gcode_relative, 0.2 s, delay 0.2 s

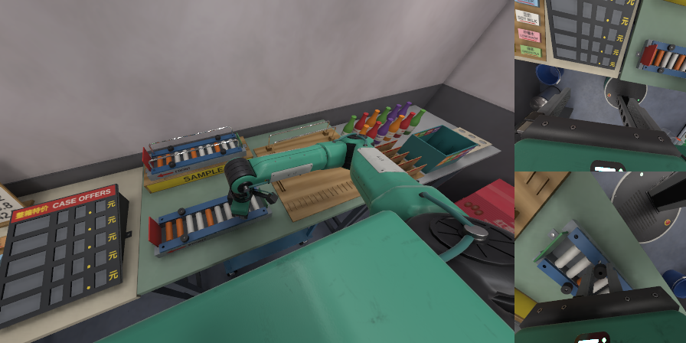R 398 -91 923, 0 0 -100, -86 51 0, 23. L 352 414 1173, 0 0 -100, 0 -100 0, 110. Base. Head -22 50. Camera 125 -27 1476, 59 -24 -77, -37 -93 0

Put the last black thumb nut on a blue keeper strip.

T1 G91 G1 X0.0 Y0.0 Z0.0 A0.0 B0.0 C0.0 S14.7
